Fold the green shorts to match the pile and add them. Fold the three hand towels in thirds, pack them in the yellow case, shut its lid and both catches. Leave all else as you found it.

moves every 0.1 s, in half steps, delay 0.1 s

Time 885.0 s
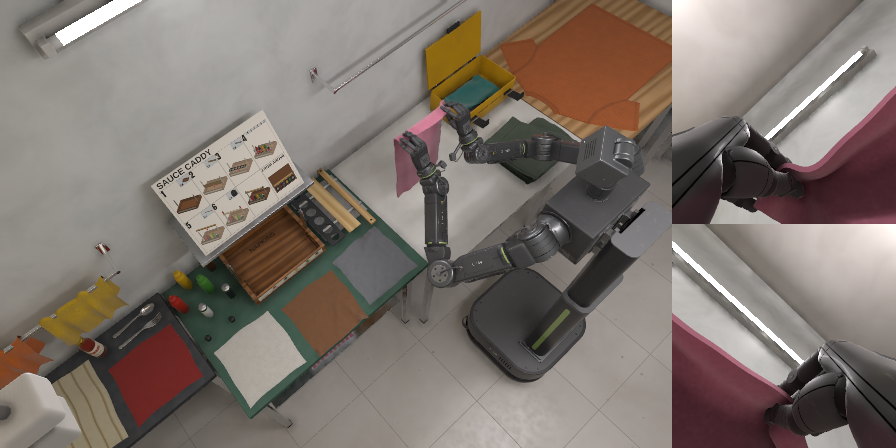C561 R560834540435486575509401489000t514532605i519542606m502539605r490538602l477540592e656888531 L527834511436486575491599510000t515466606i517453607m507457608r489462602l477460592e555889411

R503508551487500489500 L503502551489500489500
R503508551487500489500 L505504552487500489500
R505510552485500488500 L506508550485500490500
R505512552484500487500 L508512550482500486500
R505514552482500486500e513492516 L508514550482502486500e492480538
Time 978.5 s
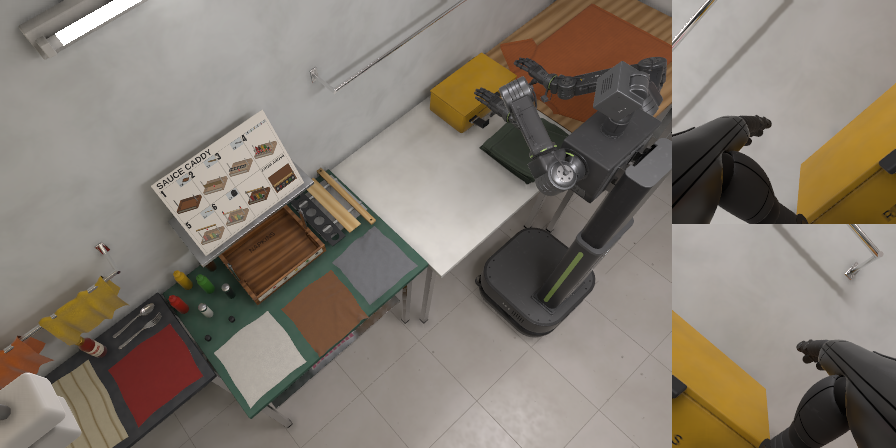C561 R658909637458577549450436558081t512496605i521614589m503618595r487614589l470600576e761872599 L616909602458577548550564441080t510503605i521387589m503381594r487385589l470400576e619826539

Rm500503498
R499498497m500503498
hold
R499498497
Lt501508498
Lt502503500
Rt500499500 Lt500498501
Lt499493501
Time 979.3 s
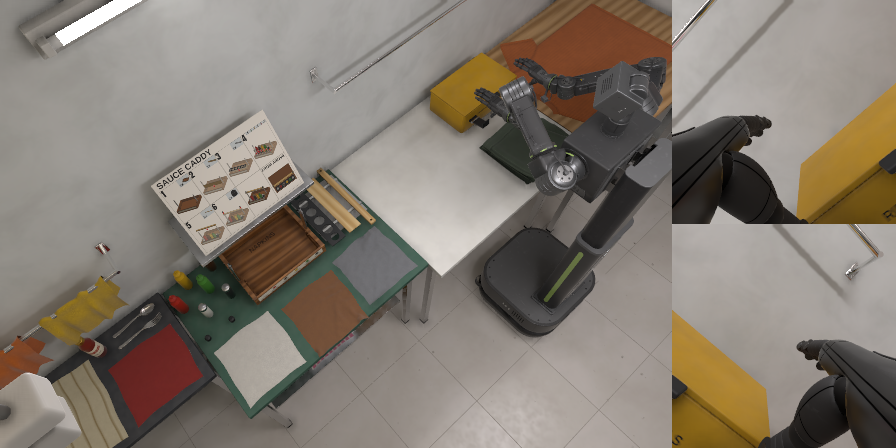C561 R657909637458577549450436558081t512496605i521614589m503620594r487614589l470600576e761872599 L616909602458577548550564441080t511507604i521387589m503381594r487385589l470400576e619826539

Lt499494501
Rt498501500 Lt500498500
Lt500503500
Lt500503500
Lt500501500
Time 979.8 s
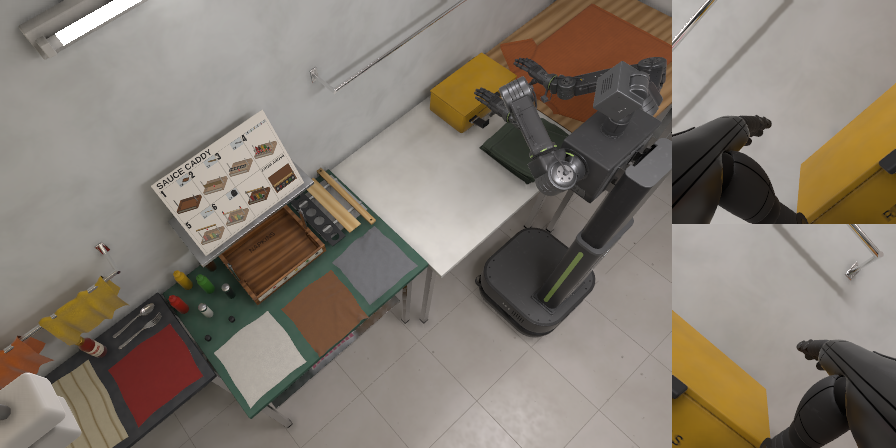C561 R657909637458577549450436558081t511497605i521614589m503620594r487614589l470600576e761872599 L616909602458577548550564441080t510504605i521387589m503381594r487385589l470400576e619826539

Rt501500500 Lt500497500
Lt500497500
Rt501499500 Lt500499500
Lt500502500
Lt501503500
